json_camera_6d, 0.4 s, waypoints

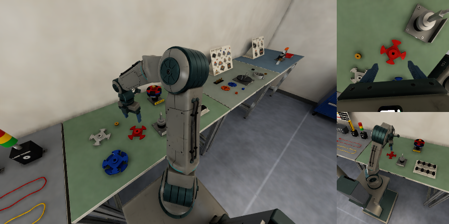R -213 36 674, -1 73 69, 92 27 -28, 84. Base. Camera 634, 0 -73 -69
{"arm": {"position": [-0.213, 0.036, 0.674], "rotation": [0.394, -0.630, 0.669, 0.919, 0.275, -0.282], "gripper": 0.084}, "base": [0.000, 0.000, 0.000]}

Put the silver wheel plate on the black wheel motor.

{"arm": {"position": [-0.360, 0.088, 0.686], "rotation": [0.564, -0.561, 0.606, 0.826, 0.394, -0.404], "gripper": 0.084}, "base": [0.000, 0.000, 0.000]}
